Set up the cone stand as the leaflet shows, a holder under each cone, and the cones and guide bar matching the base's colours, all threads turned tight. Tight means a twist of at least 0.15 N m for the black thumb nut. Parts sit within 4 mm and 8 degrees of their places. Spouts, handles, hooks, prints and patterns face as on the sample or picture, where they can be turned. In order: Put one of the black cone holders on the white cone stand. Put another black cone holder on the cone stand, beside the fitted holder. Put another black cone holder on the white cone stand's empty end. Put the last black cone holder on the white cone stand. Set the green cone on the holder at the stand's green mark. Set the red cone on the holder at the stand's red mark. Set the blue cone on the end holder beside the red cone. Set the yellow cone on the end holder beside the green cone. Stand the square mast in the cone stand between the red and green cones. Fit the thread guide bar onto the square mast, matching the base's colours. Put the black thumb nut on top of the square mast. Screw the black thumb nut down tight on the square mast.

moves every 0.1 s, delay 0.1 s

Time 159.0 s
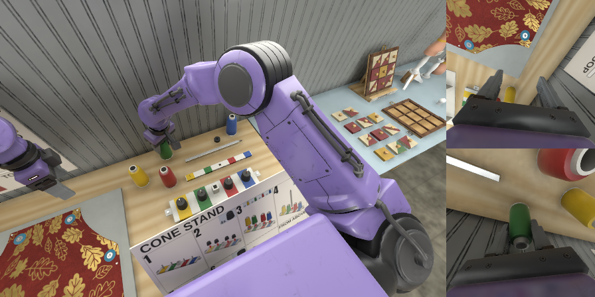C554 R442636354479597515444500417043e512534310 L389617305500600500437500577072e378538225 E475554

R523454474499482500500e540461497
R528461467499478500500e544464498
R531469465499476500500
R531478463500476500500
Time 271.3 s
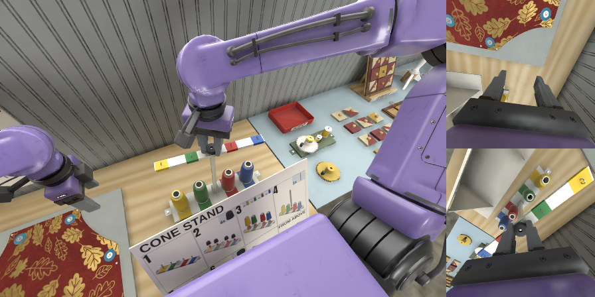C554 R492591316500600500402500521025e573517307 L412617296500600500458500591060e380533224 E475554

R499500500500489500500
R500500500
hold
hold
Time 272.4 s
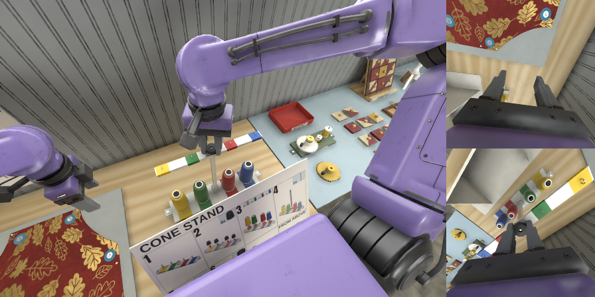C554 R492591316500600500401500511028e574518308 L412617296500600500458500591060e380533224 E475554

hold
hold
R500499500
R500495500
R500489500
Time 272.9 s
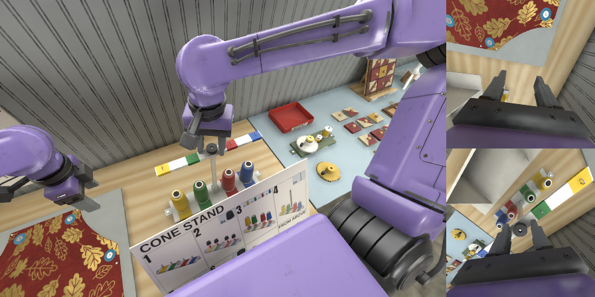C554 R492591316500600500401500511042e574518308 L412617296500600500458500591060e380533224 E475554

R502479500
R506471501
R518466503e523504493
R533466505e536518500
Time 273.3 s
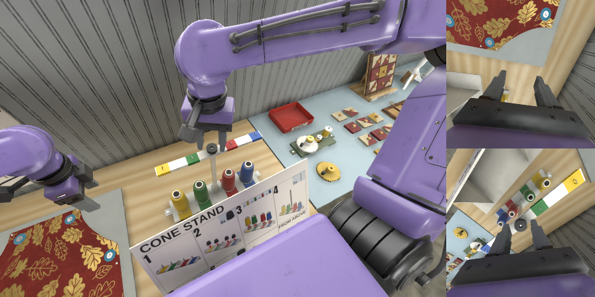C554 R494584316500600500401500511042e577517305 L412617296500600500458500591060e381533224 E475554

R546469508e547533506
R554473509e549540506
R553478510e544539502
R546482508e536533498
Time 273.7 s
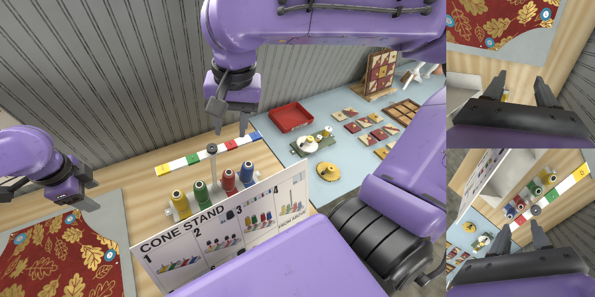C554 R508573319499600500401499511042e593529306 L412617296500600500458500591060e380533224 E475554

R534487506e525524497
R523491503e515516498
R512496502500500499500
hold
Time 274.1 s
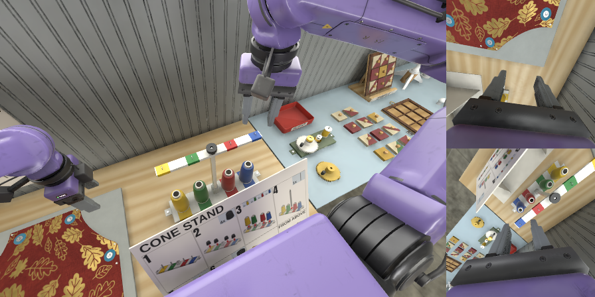C554 R520569321500600500401500511042e600536305 L412617296500600500458500591060e380533224 E475554

hold
hold
hold
hold
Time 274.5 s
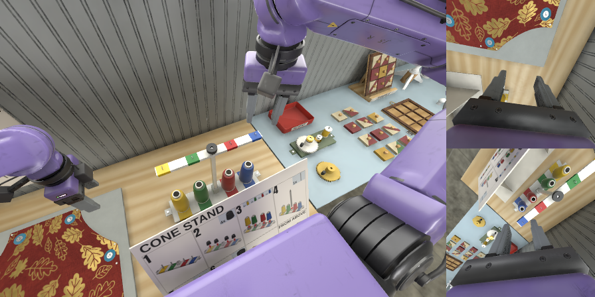C554 R520569321500600500401500511042e600536305 L412617296500600500458500591060e380533224 E475554

hold
hold
hold
hold
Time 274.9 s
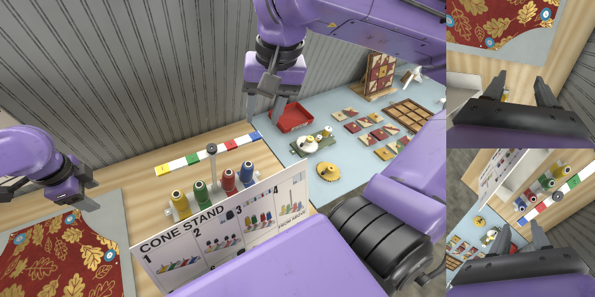C554 R520569321500600500401500511042e600536305 L412617296500600500458500591060e380533224 E475554

hold
hold
hold
hold
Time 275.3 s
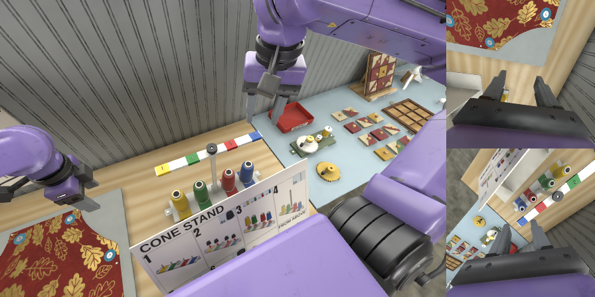C554 R520569321500600500401500511042e600536305 L412617296500600500458500591060e380533224 E475554

done
